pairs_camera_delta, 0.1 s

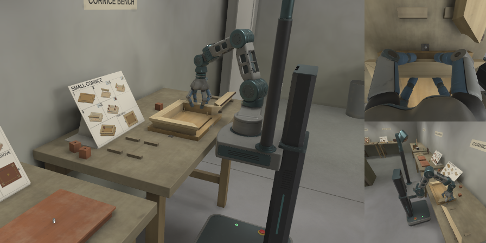R 97 -102 1963, -5 94 34, 37 34 -87, 63, tips 0 -42 156, 41 0 156, 0 41 156, -41 0 156. Base. Camera 642, 5 -94 -34

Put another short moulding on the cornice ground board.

position x=-1 y=+1 z=+0 rotation rx=+0.1 ry=+0.0 rz=+0.0 grip=-15 thumb thumb_x=+0 thumb_y=-1 thumb_z=+0 index index_x=+0 index_y=+0 index_z=-1 middle middle_x=+0 middle_y=-1 middle_z=+0 ring ring_x=-1 ring_y=+0 ring_z=+0 | base forward=+0 left=+0 turn_left=+0.0
